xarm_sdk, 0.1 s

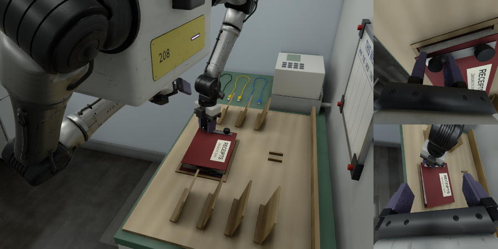R -92 275 285, 20 81 -55, 88 10 47, 94. L -51 451 75, 0 0 -100, 94 -34 0, 35. Base. Camera 364 -507 721, -40 75 -52, 89 46 -2
right.set_servo_cartesian([-92.0, 274.8, 285.3, 139.5, -43.6, 127.0])
right.set_gripper_position(850)
left.set_servo_cartesian([-51.0, 450.5, 74.6, 179.9, -0.3, 70.3])
left.set_gripper_position(314)
base.move(0.0, 0.0, 0.0)

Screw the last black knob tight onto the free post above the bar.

right.set_servo_cartesian([-91.9, 275.0, 285.1, 139.4, -43.6, 127.0])
left.set_servo_cartesian([-51.1, 450.5, 74.6, 179.5, -0.2, 97.8])
base.move(0.0, 0.1, 0.0)
